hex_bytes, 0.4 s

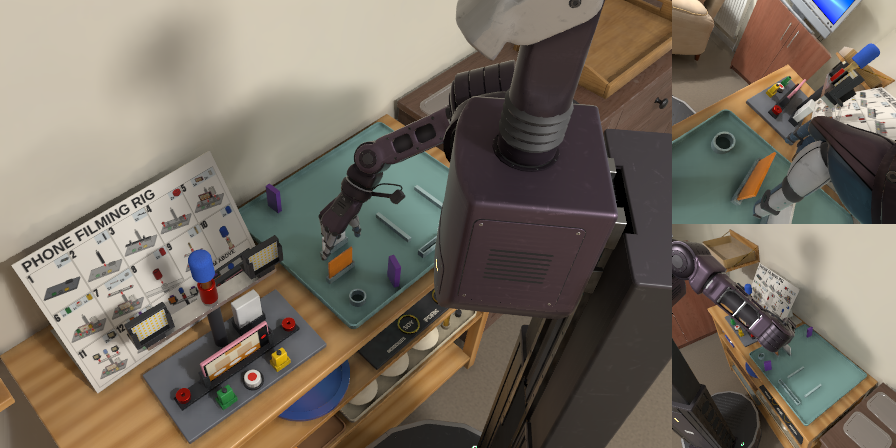R 1 1077 869, -1 100 0, -74 0 -67, 55, tips 13 -7 104, 13 85 105, 6 37 62, -8 34 55, -18 33 50. Base. Camera 1184, -1 76 65, 100 1 0

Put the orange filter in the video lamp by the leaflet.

802802816800800800537800800800800800800800800800800800800800800800800800800
